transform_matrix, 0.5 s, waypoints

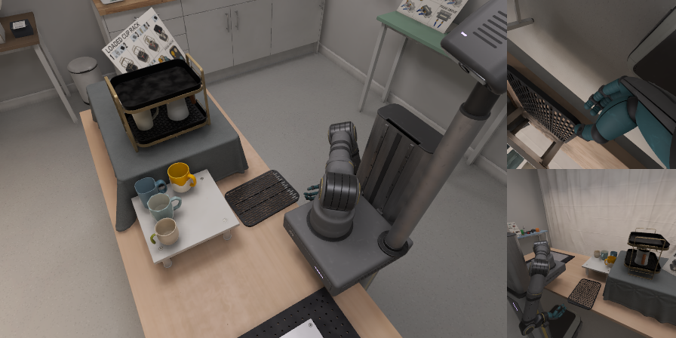R -56 -251 4, 95 -23 23, 22 -9 -97, 26, tips 13 20 104, 18 59 105, 3 59 105. Base. Camera 543 400 1095, -31 -60 -74, -88 47 -1
matrix: -0.242 0.218 0.946 -0.056 -0.970 -0.093 -0.226 -0.251 0.039 -0.971 0.234 0.004; gripper: 0.026; thumb: 0.013 0.020 0.104; index: 0.018 0.059 0.105; middle: 0.003 0.059 0.105
base: 0.000 0.000 0.000

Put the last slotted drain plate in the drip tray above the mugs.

matrix: -0.250 0.213 0.944 -0.003 -0.967 -0.103 -0.233 -0.263 0.048 -0.972 0.232 0.004
